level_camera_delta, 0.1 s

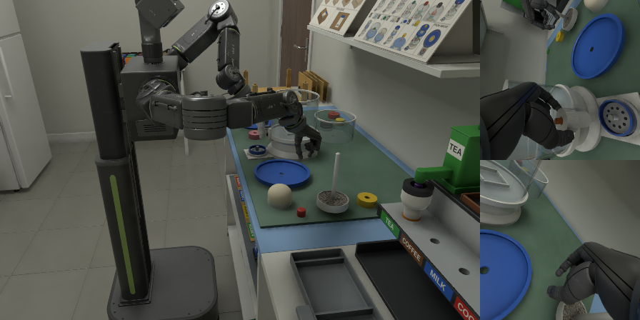R 197 473 1017, 0 100 0, 90 0 44, 9, tips 13 24 105, 13 55 105, 6 36 62, -8 34 55, -18 34 49. L 75 458 1287, 27 88 39, -80 -1 60, 18, tips 12 -18 104, 13 -61 105, 6 -37 53, -9 -34 48, -18 -34 43. Base. Camera 603, 0 43 90, 100 1 0

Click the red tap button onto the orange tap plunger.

R500500500500500500501t500499500i500500500m500500500r500500500l500500500 L500500501500507500485t502481495i502518495m500500500r500500500l500500500 B500500500
